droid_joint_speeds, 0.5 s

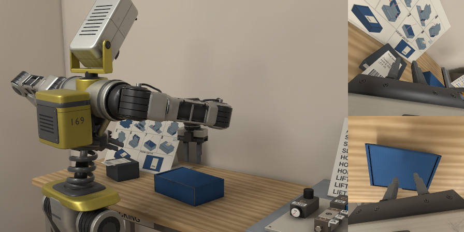R joints 77 14 -86 82 78 -89 46, 465 -18 146, -1 1 -100, 36 -93 -1, 40. L joints 41 98 -94 129 -49 -36 164, 376 365 147, 89 -9 -44, 18 -83 54, 30. Torso joints 476. Base. Camera -741 -1299 617, 65 74 -17, 75 -66 -2

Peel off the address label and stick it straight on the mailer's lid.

[0.00, -0.02, 0.02, -0.06, -0.01, -0.02, 0.19, 0.63, 0.43, 0.10, -0.32, -0.07, -0.38, 0.40, 0.30, 0.73, 0.001, 0.000, 0.000, 0.000]
